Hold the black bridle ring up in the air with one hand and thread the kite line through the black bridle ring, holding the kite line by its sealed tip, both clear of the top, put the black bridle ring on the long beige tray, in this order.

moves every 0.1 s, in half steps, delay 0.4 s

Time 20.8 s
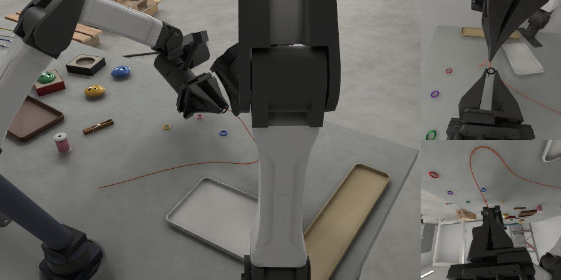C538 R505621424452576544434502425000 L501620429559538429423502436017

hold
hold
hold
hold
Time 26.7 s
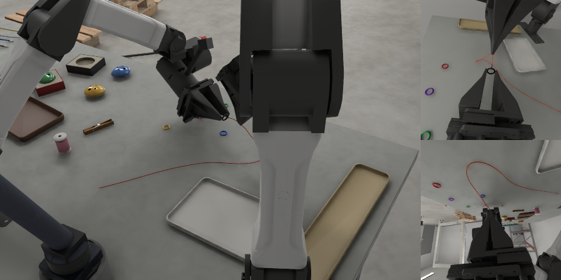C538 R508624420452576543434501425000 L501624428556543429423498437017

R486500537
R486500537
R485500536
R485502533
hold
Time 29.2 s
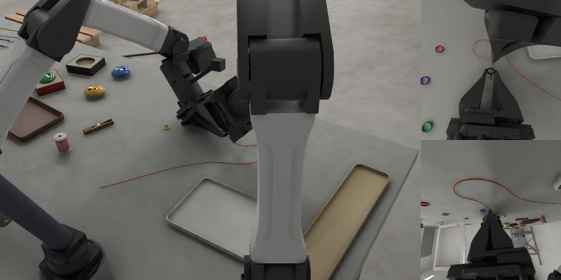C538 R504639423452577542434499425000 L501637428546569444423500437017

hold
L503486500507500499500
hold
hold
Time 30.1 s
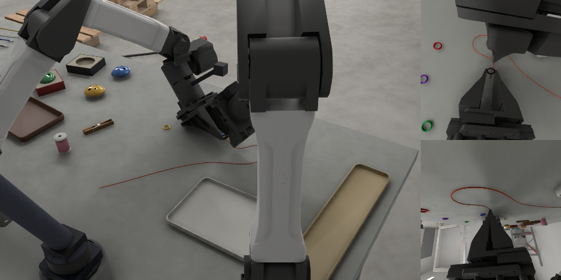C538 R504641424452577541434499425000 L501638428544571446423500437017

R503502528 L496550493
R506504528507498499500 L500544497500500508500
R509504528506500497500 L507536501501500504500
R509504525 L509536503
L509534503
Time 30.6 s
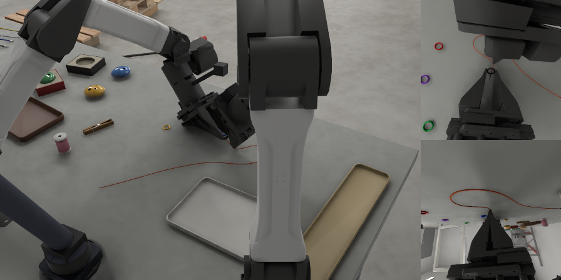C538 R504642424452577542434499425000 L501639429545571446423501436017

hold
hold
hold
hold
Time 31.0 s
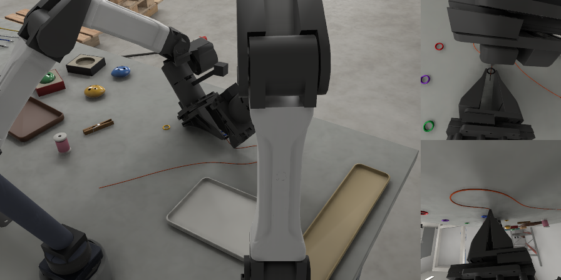C538 R505643426452577542434500425000 L502639429545571446423501436017

R506506514 L503534500501500507500
R501512507501498501500 L499534499503498511500
R497518497501496504500 L496534499506498517500
R497506497504496504500 L494536497507498521500
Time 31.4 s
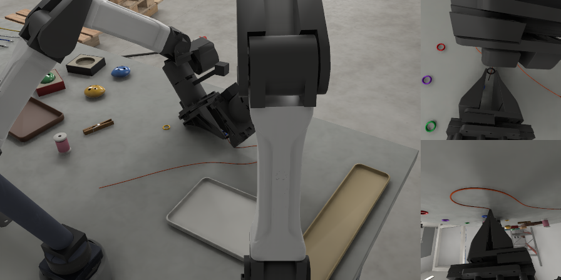C538 R505643426452577542434500425000 L502639429546571447423502436017

R499494499509496506500 L494538497509500523500
R500492497 L496538496510500521500
L497532494509500520500
L499526496507500515500
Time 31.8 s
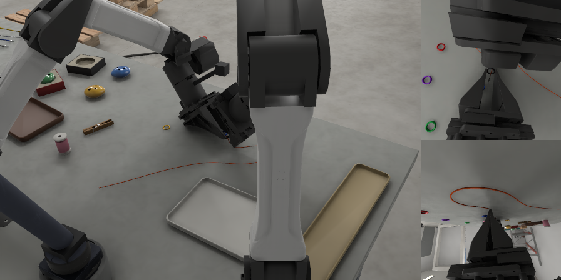C538 R505643426452576543434500425000 L502639429545572447423501436017

L499522499
L500518500
hold
hold
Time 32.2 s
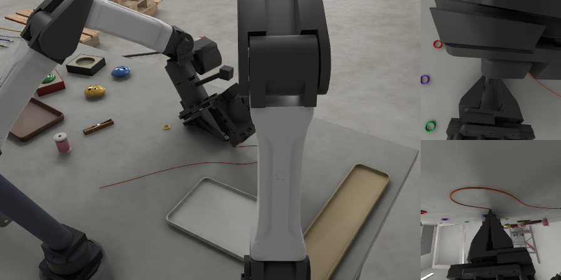C538 R505643426450575544434500425000 L502641429541577450423500436017

hold
R501492496504498501509
hold
hold
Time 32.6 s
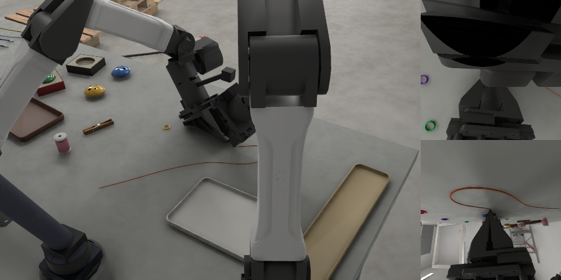C538 R505642426450575544435501424000 L502641429539578451423499436017

hold
R501492493501498501504
R504490479499500501500
R511488463492502500509
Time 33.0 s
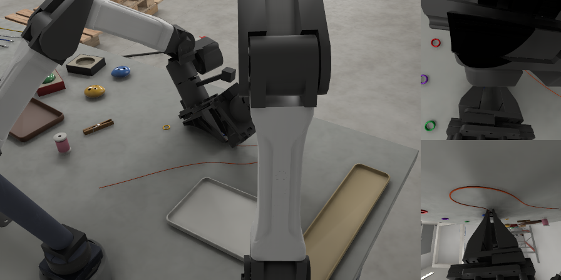C538 R505642427450575544435501424008 L502641429539578451423499436017

R523482447487508496500
R535478436483516495510
R542468437486520492500
R545462443490524490500
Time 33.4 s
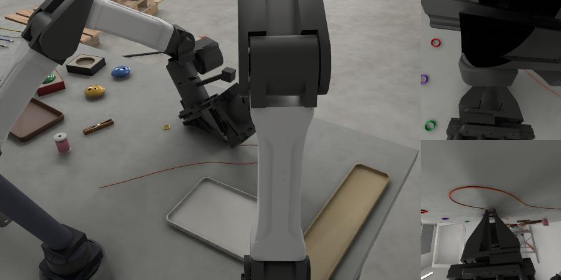C538 R505642426451575544434501424021 L502641429539578451423499436017

R536468454
hold
hold
hold
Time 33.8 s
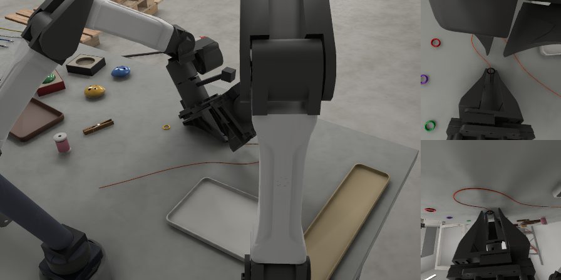C538 R509639421454577544431500428031 L502641429539578451423499436017

L506494500509500503500
L509480503514500503500
L507496501513500507500
L504516499510500510510
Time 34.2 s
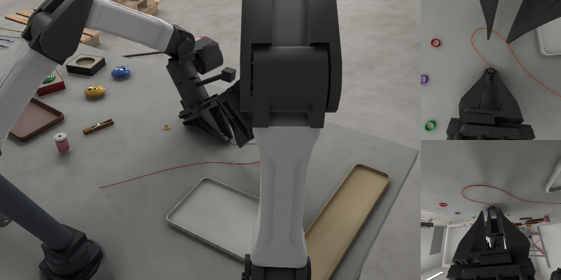C538 R511635419458578546428501431031 L502641429539578451423499436017

L503520500507500510500
L500520500
hold
hold
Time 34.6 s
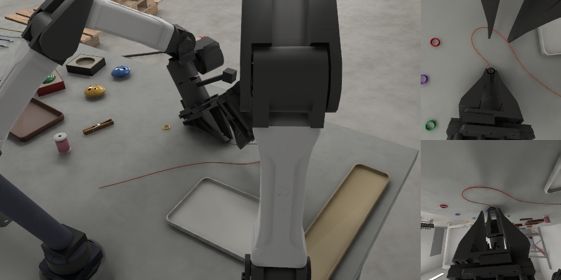C538 R511636419458579545428501431031 L502641429538580453423499437024

L501516501
hold
hold
L492496503506500500500
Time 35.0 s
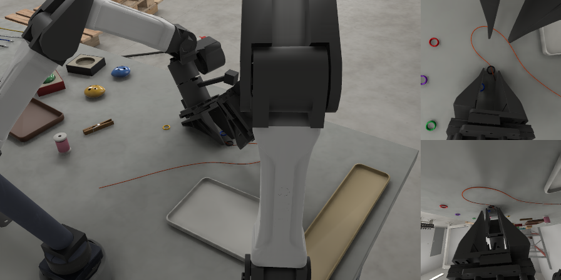C538 R511636418458579545428501431031 L502642429537581454423499437027

L484480504508500494500
L482478504
L480486503
L480512500501502501500
L489534503501502504497
L499532510503500503500
L506524514504500499497
L507520515
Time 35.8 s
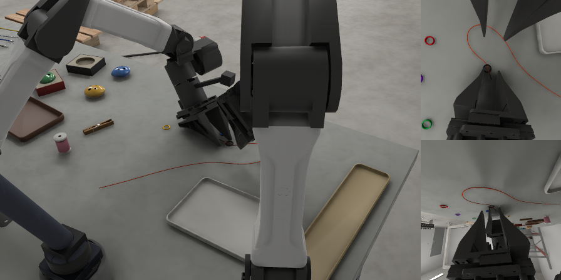C538 R511636418458579545428501431031 L500642428537581454423499437027

L507520515504500499497
hold
L506520514504500499497
hold
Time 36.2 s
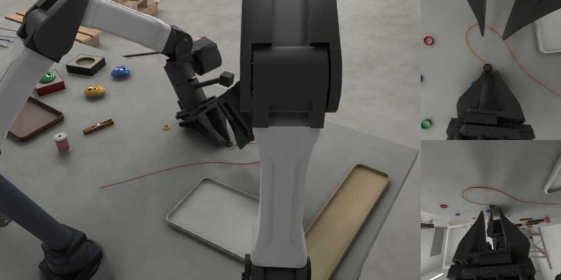C538 R511636418458579545428501431031 L500642428537581454422500437021

L506520514504500499497
hold
L506520514504498501497
hold
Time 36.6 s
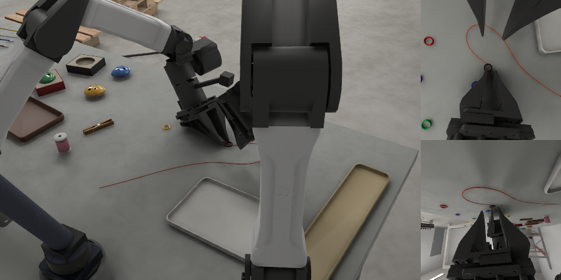C538 R511636418458579545428501431031 L500642428537581454422500437015

L506520514504498501497
L504516516503500500500
L497486514501502496497
L487446513496506490500
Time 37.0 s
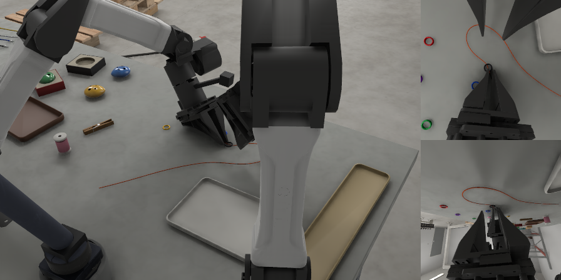C538 R511636418458579545428501431031 L500642428537581454422500437009

R506506486486502492500 L475436517483506486500
R501510487474496480500 L459436524467506482500
R494512492464490471500 L449430537452502475500
R486512506457484461500 L443428553443500469500
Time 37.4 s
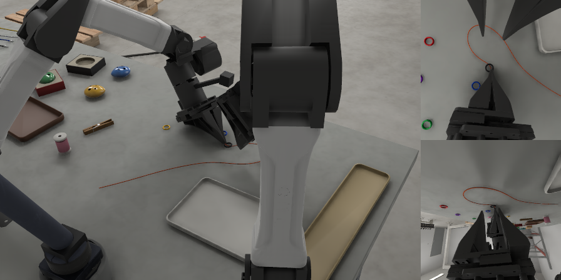C538 R511636418458579545428501431031 L500642429537581454422501437000

R478510514451478455500 L447440574447498465500
R475512512449476452500 L456458591456496462500
R466512529453476451500 L468476578467496468500
R458510551460474452500 L478486551
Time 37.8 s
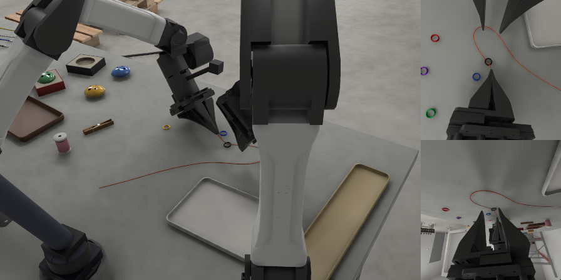C538 R510636419463585537429500430031 L495635433542572445422498438000

R462510550468478461500
R475508534 L496488504489502489500
hold
hold
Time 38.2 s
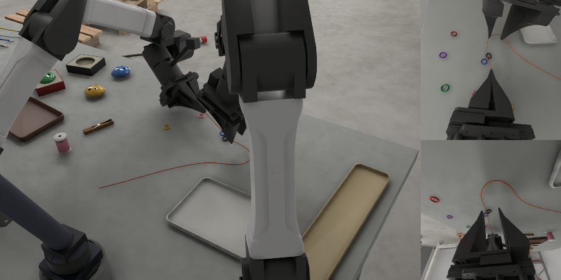C538 R504636426476595520436500423031 L489631446552558437423499436000

hold
hold
R504510510500512497500
R503512525506528500500
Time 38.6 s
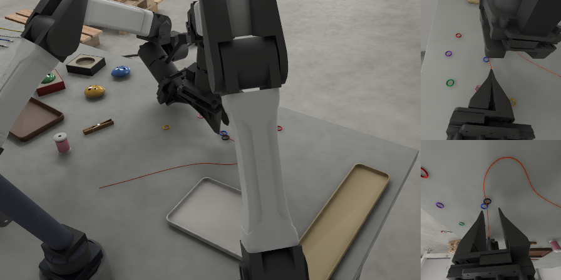C538 R500636432484598513441501419031 L488629447554554436423501436000

R502516533507546501500
R502522538507560501500
R503524540506568500500
R507526535504572499500
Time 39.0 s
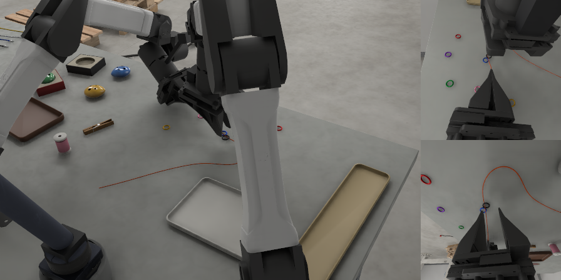C538 R501636430486598511440500420031 L488629447554554435423501436000

R512526525500568497500
R514528514496560496500
R514536503493546496500
R514546494493532496500
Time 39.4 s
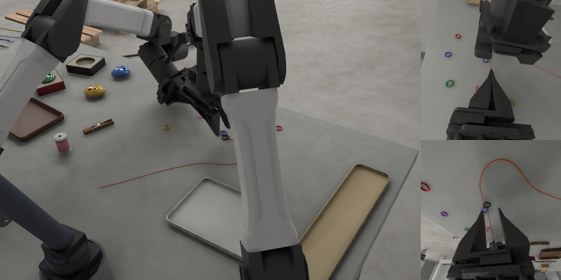C538 R500638433488598515424501434031 L488629446554554435423501436000

R511548491491522497500
R508544494
R509536503497510497500
R507528515500508497500
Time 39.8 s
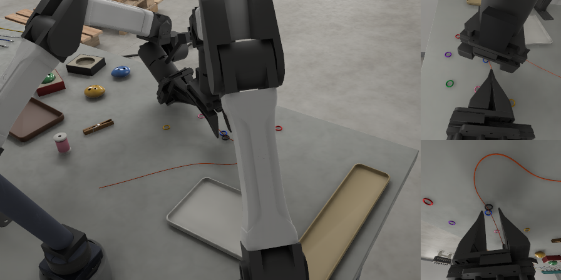C538 R501641433492599515413500452031 L488629446554554435423501436000

R507522518501506499500
R507520518
hold
hold
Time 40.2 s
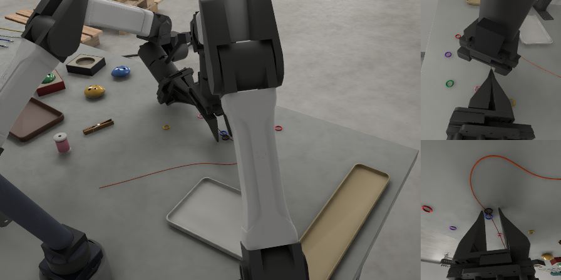C538 R501643433492599514411500455031 L488629447554554435423501436000

R507520518501504499497
hold
R507520518503504497497
hold
R509520517503504497497
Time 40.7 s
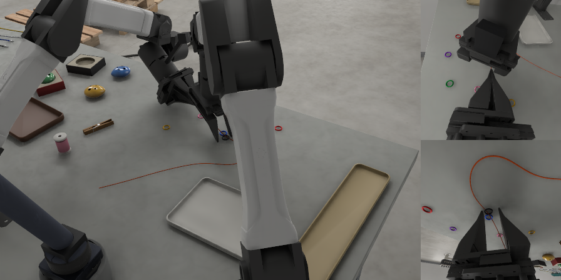C538 R501643433492599514411499455028 L488629447554554435423501436000

hold
R510520518503504497497
hold
R510518518503504497497
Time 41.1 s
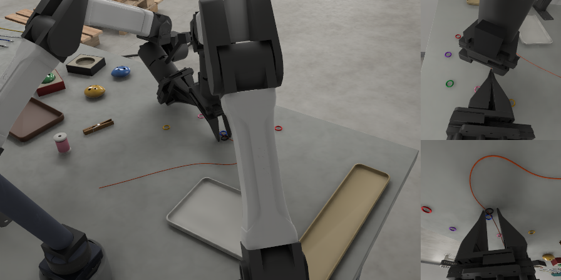C538 R501643433492599514411499455022 L488629447554554435423501436000

hold
R510518518503504497497
hold
hold
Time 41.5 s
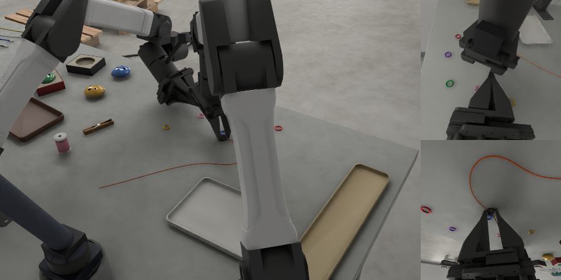C538 R501643433492599514410499455017 L488629447554554435423501436000

hold
R509480514506502497500 L510470504503500489500
R510444510508500497500 L513436507510500482500
R515422493513494496500 L493414496512498476500
R524400470517488497500 L466392483517496472500
R536376449521484496500 L442366468518494467500
R544358429524482495500 L423352458517494466500
R547358415521480498500 L418352461515492464500
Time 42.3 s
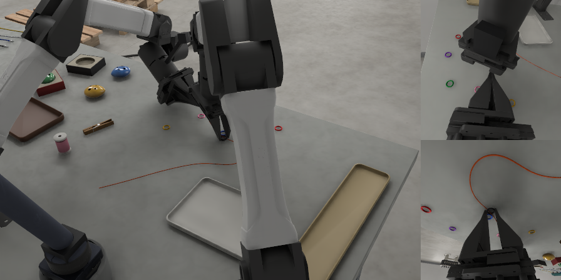C538 R501643434492599514410500455017 L488629447554553435423501436000

R547364403516480498500 L415360461514492466500
R546372399511480500500 L413370454510492470500
R540374399511480500500 L412372444505492472500
R536366406517478500500 L410368440505494472500
